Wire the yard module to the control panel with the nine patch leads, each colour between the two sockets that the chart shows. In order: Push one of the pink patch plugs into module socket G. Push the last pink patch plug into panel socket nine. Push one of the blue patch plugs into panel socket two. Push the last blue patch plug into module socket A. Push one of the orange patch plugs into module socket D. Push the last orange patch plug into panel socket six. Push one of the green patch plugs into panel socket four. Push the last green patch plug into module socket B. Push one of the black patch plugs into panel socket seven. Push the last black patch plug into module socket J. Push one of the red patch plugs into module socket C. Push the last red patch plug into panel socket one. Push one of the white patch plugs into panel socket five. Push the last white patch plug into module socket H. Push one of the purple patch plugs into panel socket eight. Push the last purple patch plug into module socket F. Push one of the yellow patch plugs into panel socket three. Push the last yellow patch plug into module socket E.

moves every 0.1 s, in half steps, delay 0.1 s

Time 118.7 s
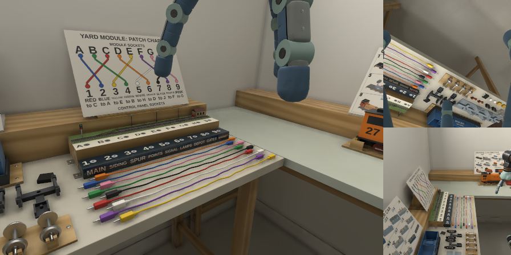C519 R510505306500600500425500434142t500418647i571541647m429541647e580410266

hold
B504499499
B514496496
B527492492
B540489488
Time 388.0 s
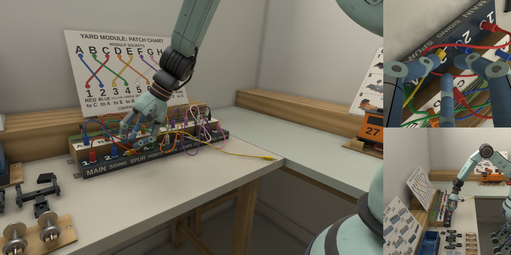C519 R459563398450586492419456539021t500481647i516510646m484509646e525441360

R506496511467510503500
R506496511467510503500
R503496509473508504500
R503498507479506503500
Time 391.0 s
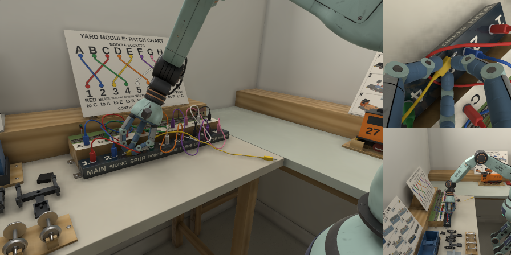C519 R457570399460587472415476546015t500484645i514508646m487508646e520454368

R500480502t500495502i500500501
R504464503t500501500i497498499m502499499
R517452511t500508497i492495497m509495496
R528448518t500511495i489494494m514493493
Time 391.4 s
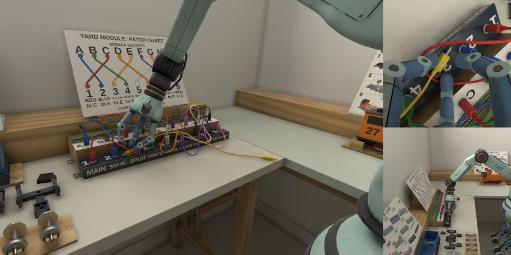C519 R458566399460587472415476546024t500479647i517510646m483509646e521451367

R528454518t500501500i499500500m500501500
R520468513t500495502i505503503m493504503
R511484508t500494503m491505505
hold
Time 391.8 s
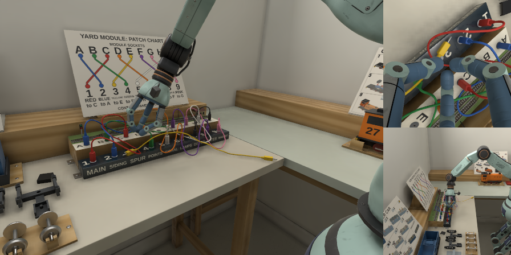C519 R463556403460587472415476546016t500483646i514508645m487508645e526446365

hold
R500500500
R498502500
R491514495
R482528487
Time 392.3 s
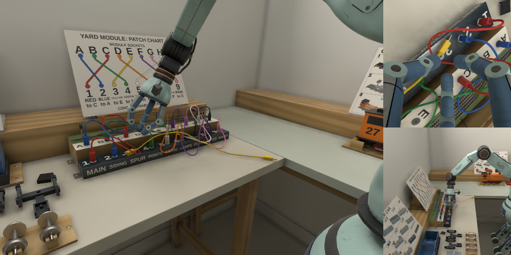C519 R463556403460587472415476546021t500481647i516509646m484509647e526446365

R474540482
R473544480
R480538485500498500500
R491528493
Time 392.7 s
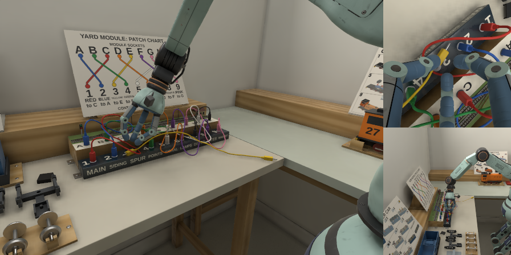C519 R458565399460587471414476546021t500481647i516509646m484509647e521451367

R496524497
R498522498
R500516500
R500510500t500505500i496498500m505497500
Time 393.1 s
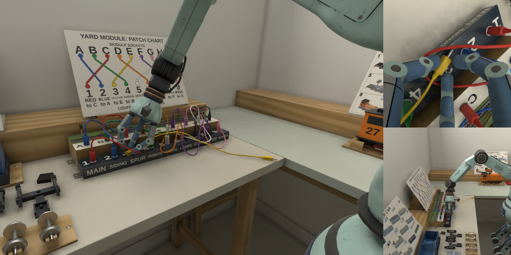C519 R457569398461587471414476545021t500481647i516509646m484509647e520454368

R500508500
R500508500t500504501i496498500m504497500
Rt500498500i496497500m499499499
R498508500t500497500i496497500m499499499
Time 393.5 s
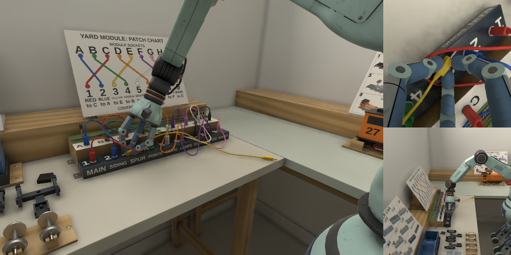C519 R457570398461587471414476545013t500486646i512507646m488509647e520454368

Ri496497500
Ri495497500
Ri494497499
Ri494497499
Rt500497501i505504499m497501500
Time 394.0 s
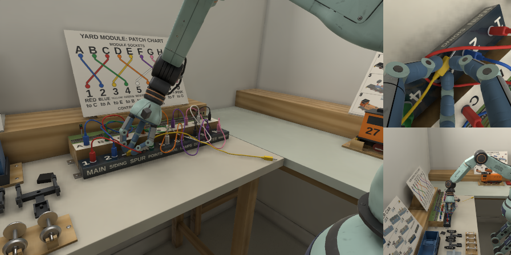C519 R457570398460587471414476545013t500484646i510505648m487508646e520454368

R500506500t500496501i507505498
R500502500i508506498m497501500
R500498500t500495502i505504500m496501501
R500494500t500495502i501501501
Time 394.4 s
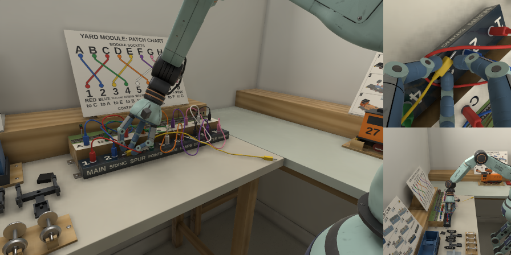C519 R457570398460587471414476545019t500483646i516510646m485508646e520454368

R502480500i499499501m497502501
R504464503
R517452511t500501499m500501500
R528448518t500502499m501500500
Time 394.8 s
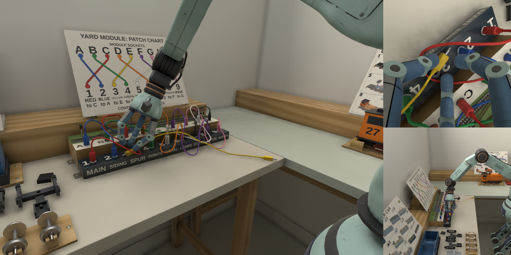C519 R459563399460587471414476545024t500480647i516510647m482510647e522450366

R527454520
R520466515m501499500
R511482510
hold
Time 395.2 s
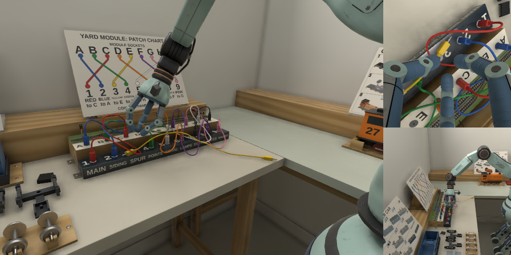C519 R463556402460587471414476545022t500481647i516509647m483510647e526446365

hold
hold
R493516493
R484532487500502500500
R476544484500504500500
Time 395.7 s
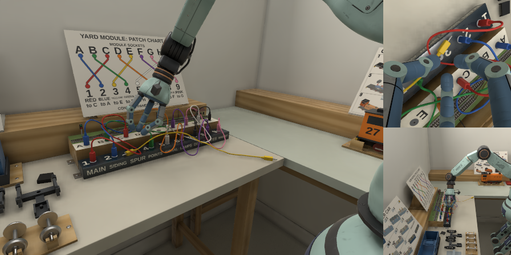C519 R463557402460587471414476545022t500481646i516509647m484509647e526446365

R474546484
R482538487
R491528493500502500500
R496524497
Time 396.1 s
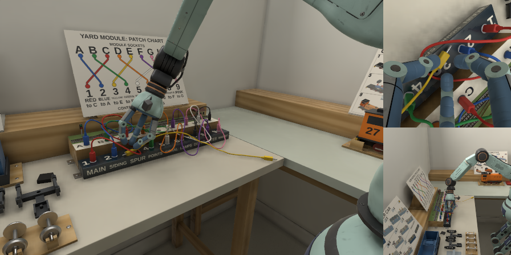C519 R458566399460587472415476546021t500481646i516509647m484509647e521451367

R500522500
R500514500
R500510500t500505500i496497500m505498500
R500510500
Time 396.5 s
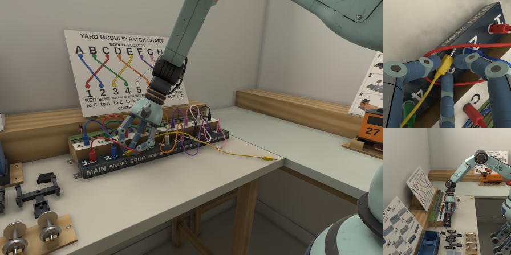C519 R458570399460587472415476547021t500482646i516509647m484509647e520454368

Rt500503501i495497500m504497500
R498508500t500499500i498499499m500498499
Rt500503499i493496497m506495497
Rt500507497i488493494m511492494
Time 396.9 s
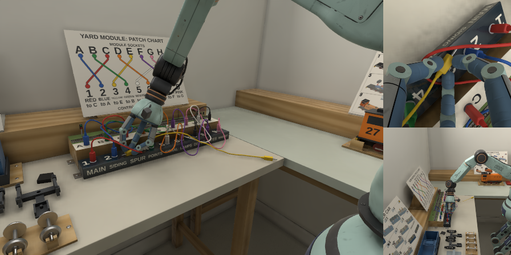C519 R458570399460587472415476547014t500486646i514508648m488509647e520454368

Rt500509496i486492492m513491493
hold
hold
R500492500t500510496i485491491m512490492
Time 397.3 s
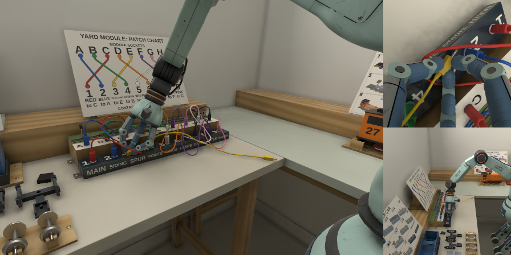C519 R458570398460587472415476547011t500487645i513507647m491508646e520454368

R500476500i484491491m513490492
R500466500502498498500t500509496i488493493m509491494
R500468498507496495500t500507497i494497497m506492496
R498474498514492490500i494497496
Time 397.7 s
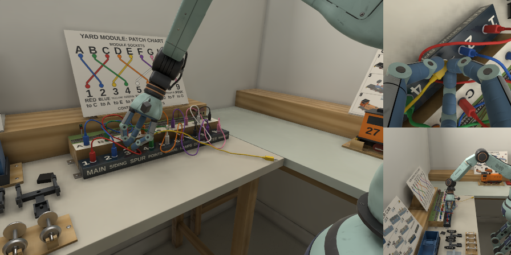C519 R458565399461588473415476546006t500487646i507504645m493509645e521451366

R498478500520488487500
R500478500525486484500
R500476498527484482500
R498476498527484482500t500508496i494496496m507492495
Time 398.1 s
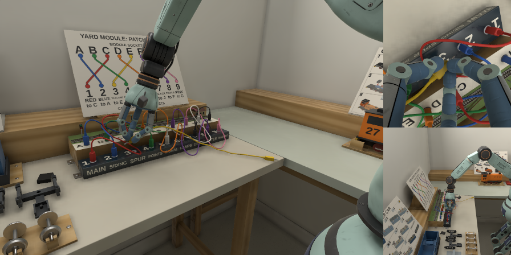C519 R458561399472595484408479534006t500486646i507504645m493509645e520445361

R498476498527484482500t500510495i492496495m508491494
R498476498527484484500t500508496i494496496m507492495
R498478498527486484500
R500482498523490485500i494497496m506492496
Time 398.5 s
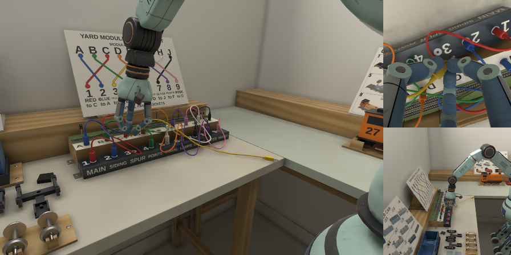C519 R458555399485599502403485519006t500486646i507504645m493508645e519440353

R500486500516492490500
R500492502509494495500
R500498500
R500500498500500498500
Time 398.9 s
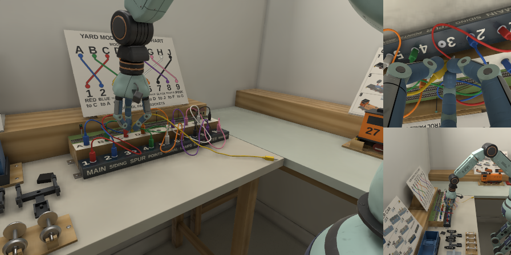C519 R458553399491599511401489512006t500486646i507504645m493509645e518438349

hold
hold
R498498500507496497500
R498494498515492492500i495497497
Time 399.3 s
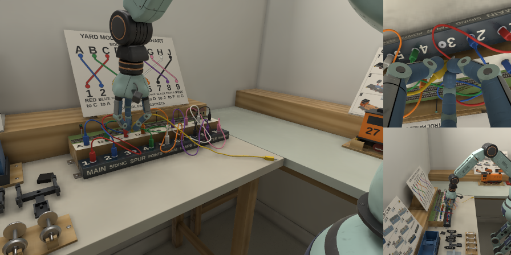C519 R458553399492599513401491511006t500486646i507504645m493509645e518438349

R501492496522488487500t500507497m505493496
R501490496525486484500i495498497
R498488498527486482500
R498490498529484482500
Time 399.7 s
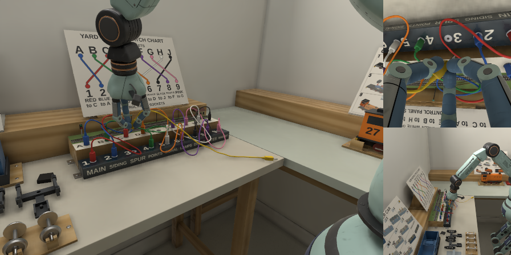C519 R458551399499596528400499501006t500486646i507504645m493509645e516436345

R499490496529484482500
R501492496529484482500t500508496i494497496m506492496
R501494496529484484500i496497497m505493496
R498496498531484484500t500507497i496498498m504493497
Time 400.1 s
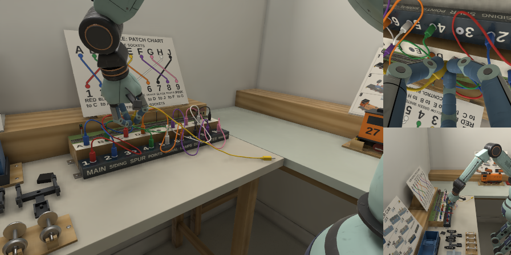C519 R459549399506587548401513490006t500486646i507504644m493508645e513436340

R498498498531484483500
R501502496529486482500i495497497m506493496
R501520496527486484500t500509496i494497496m507492495
R500540498524486486500t500507497i497498498m504493497
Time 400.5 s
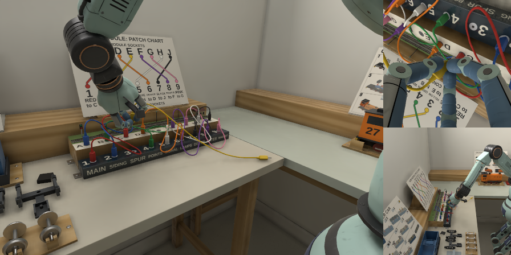C519 R459548399510573567405528483006t500486646i507504645m493509645e509438337

R500560498518490491500t500508496i496497497m506493496
R500568498511494496500t500507497i497498498m504493497
R500560500505498497500
R500544500
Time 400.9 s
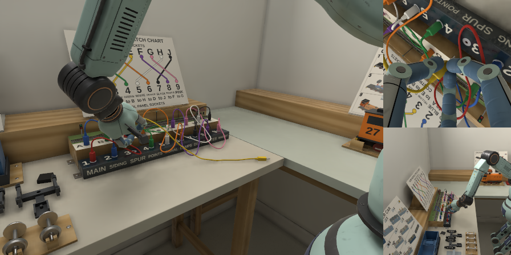C519 R459562399510564576409536481006t500486646i507504645m493509645e499449338

R500522500i496498497m505493497
R502506500
hold
R500500500
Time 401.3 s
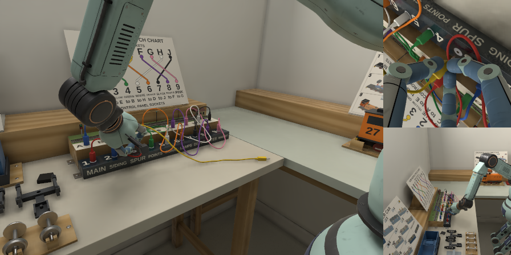C519 R459565399510564576409536481006t500486646i507504644m493509645e498451339

hold
hold
R500504502
R500508502500500498500
R500510502
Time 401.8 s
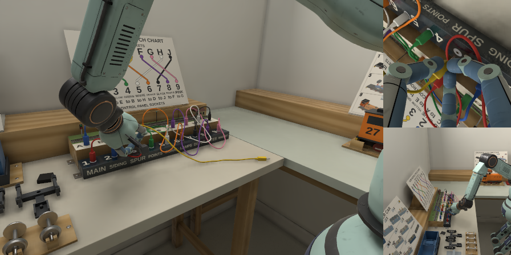C519 R459566399510564576409536481006t500486646i507504644m493509645e497452339

R500508502500500498500
R500504502
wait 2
R498502500
R498504500
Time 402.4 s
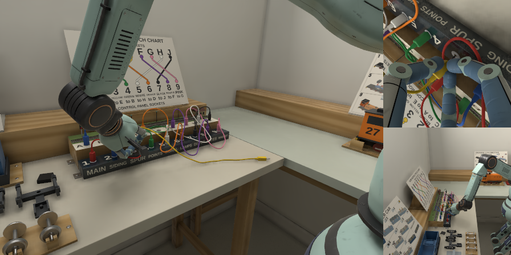C519 R459567399511564576409538481006t500486646i507504644m493509645e497453339

R498504502
R497502504
R499504504
R500506502
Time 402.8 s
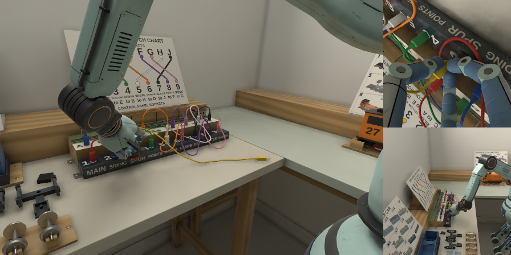C519 R458568400511564576409538481006t500486646i507504644m493509645e496454339

R500508502
R500508502
R502510502
R502510502t500508497i494497497m506492496
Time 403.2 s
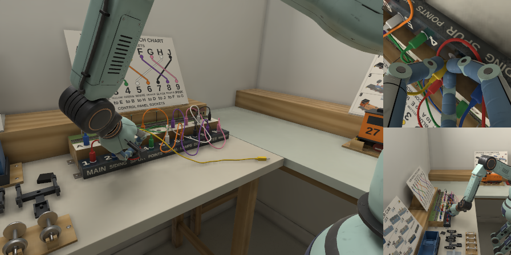C519 R458569400511564576409538481006t500486646i507504644m492508645e496455340

R500510502t500509496i494497497m508492495
R500506502t500510495i495497497m510491494
hold
Ri495498497
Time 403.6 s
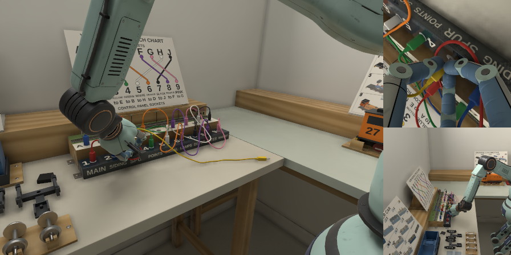C519 R458570400511564576409537481003t500487646i504502643m492508646e495456340

hold
R502508502
R502510502
R500512502
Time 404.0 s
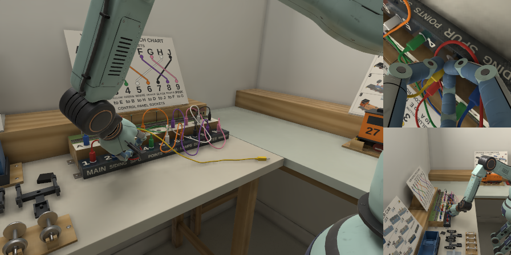C519 R458570400510564576409537481003t500487646i503502643m492508646e495456340

R499514504
hold
hold
hold
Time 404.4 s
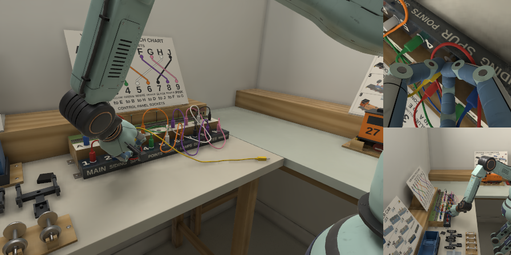C519 R458571400510564576409537481000t500488645i500499641m492507646e495456340

R502506500
R501504496
R501498496t500506497i502502501m507494495
R501492494500500500500t500498500i510507504m498499499
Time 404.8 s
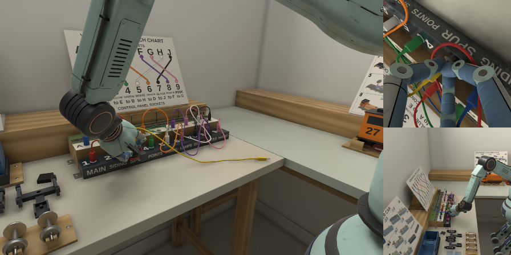C519 R458571400510564576409537481000t500489645i500499641m492507646e495456340

R501488496496500501500t500492501i516510506m491502501
R500486498488502502500
R502486502479504505500t500491501i517510504m490505501
R501486506473506506500i513508502
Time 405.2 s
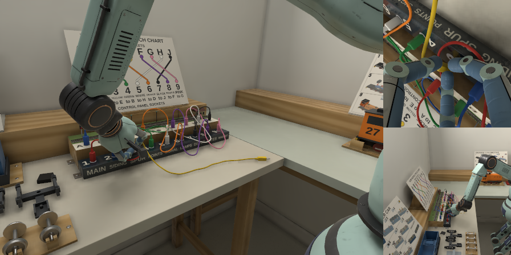C519 R458568399510569571409535479018t500482646i514508646m485509646e498451340

R501486506469506507500i505503500
R501488506467506507500
R501486508467506507500i498499499
R500488510467506507500i498499500
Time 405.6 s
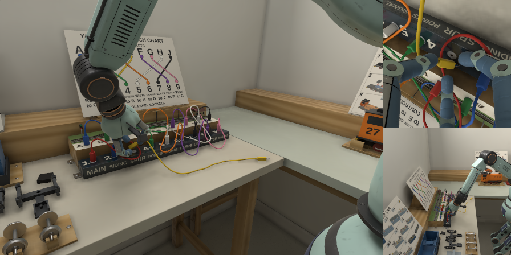C519 R458566399510583555406526477031t500478646i522512647m480512646e503447343

R500488512464506509500
R502490512464506509500
R504490513467506507500
R502490512467506507500
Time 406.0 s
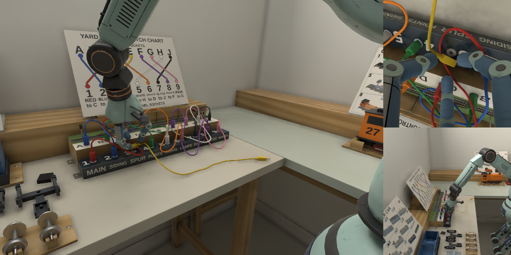C519 R458564401506595532404514476030t500477646i520511647m480512646e509445348

R502490512469506507500
R502492512472504508500
R500494510477504507500
R501494508481504505500
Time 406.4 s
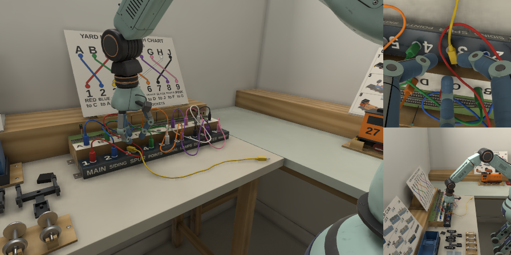C519 R459562403502600509403504478030t500477646i520511647m480512646e512447354

R501498506488502502500
R500500502
hold
hold
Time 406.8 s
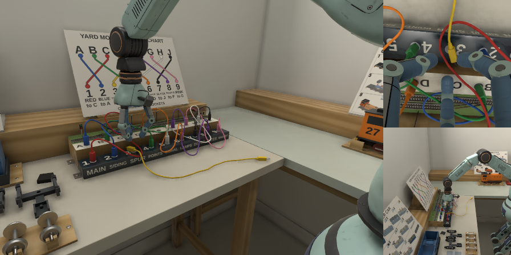C519 R458561404500600500402500479030t500477646i520511647m480512646e513449357

R502494498503490496500t500503500i497499500m502498500
R503486496505482495500t500503499i496498498m503498499
R503480492507474493500t500502500i498499500m502498500
R503476490509468491500t500503499i496497499m504498499
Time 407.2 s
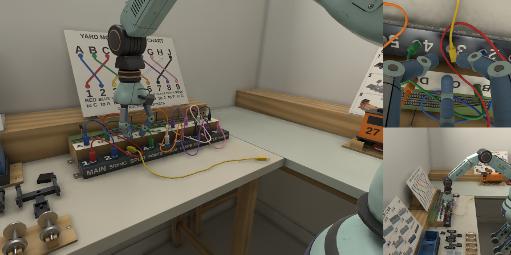C519 R459559404502600502404502473026t500479646i518511646m482511646e513448356

R502478490509464491500t500499501i501501501m499501501
R502486490509464491500t500503499i496498498m504498498
R499492492509466491500t500499501i501501501m499500501
R499494492510466489500
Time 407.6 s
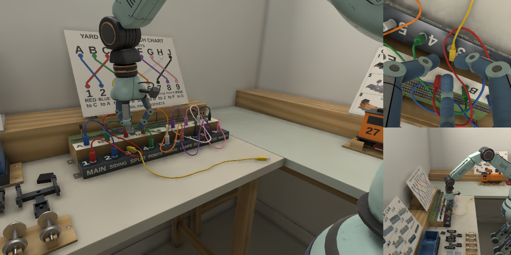C519 R460555402507599511416512447020t500481646i515509645m484509645e513444351

R499498492510464489500i502501501m498501501
R499498492509466491500
R501498492509466491500
R499498492509464491500
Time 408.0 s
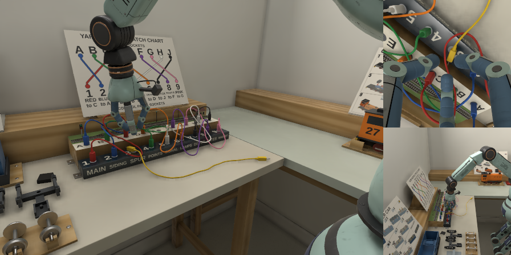C519 R460554400510598519432520430023t500480647i517510646m483510646e512442349

R499500492509466491500
R501500492510466489500
R501500492510464489500
R501502492509464491500
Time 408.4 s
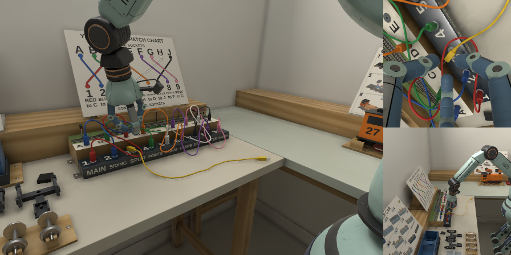C519 R460554399510595529454530416024t500480647i517510646m483510646e512440346

R501502492509466491500
R501502492509466491500
R503502492511464494500
R505502493512466498500
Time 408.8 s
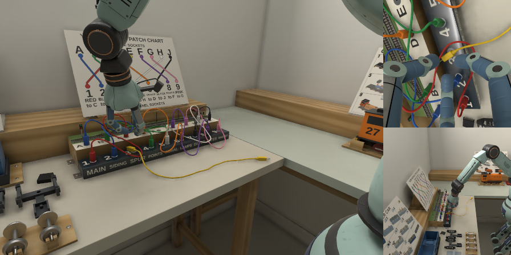C519 R460554398507592538481539410024t500480647i517510646m483510646e512438343

R505502495512466502500
R505504495512464502500
R507506495512464502500
R507506495512464504500
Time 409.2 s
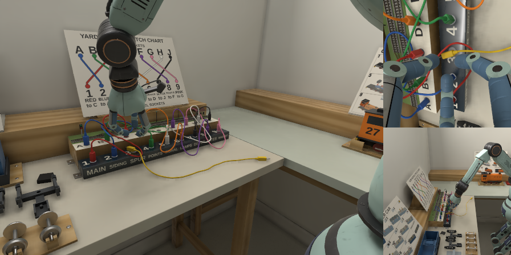C519 R461555397496588547505547412024t500480647i517510646m483510646e515435341

R507506497512466504500
R507506497512466504500
R507506497512464502500
R507506497512466502500
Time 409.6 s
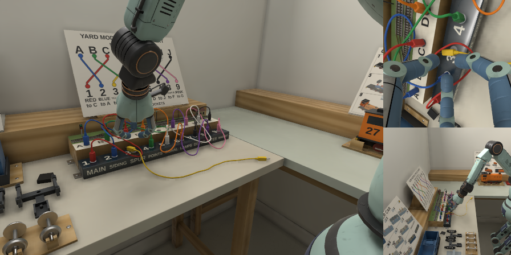C519 R462556396481584551526555421024t500480647i517510646m483510646e518433340

R507506497510472502500
R504504499508478503500
R502502500506486503500
hold
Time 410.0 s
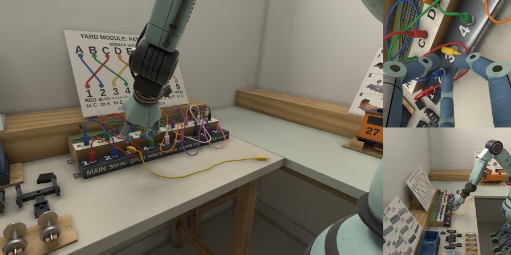C519 R463557395467579552542561433024t500480647i517510646m483510646e520432342

hold
hold
R493510509
R485524520
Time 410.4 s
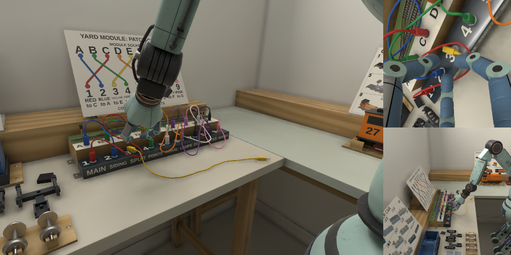C519 R463558396466579552543562434024t500480647i517510646m483510646e520433343

R480534527
R480534527
R484530522
R492524513500500500500
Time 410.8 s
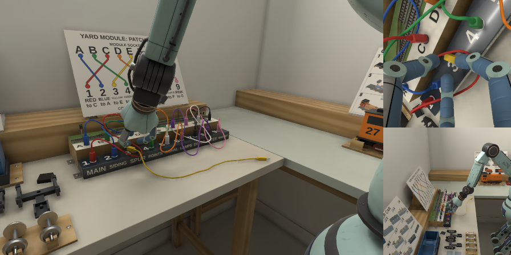C519 R459564400467579552543561434024t500480647i517510646m483510646e516438346

R495522505
R496520501
R494512497
R493504495
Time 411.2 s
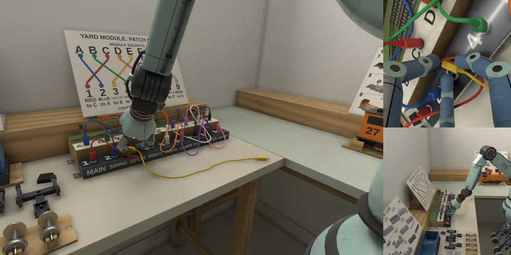C519 R457569402467579551543561434024t500480647i517510646m483510646e513442349

R491500493
R491500495
R494500497
hold
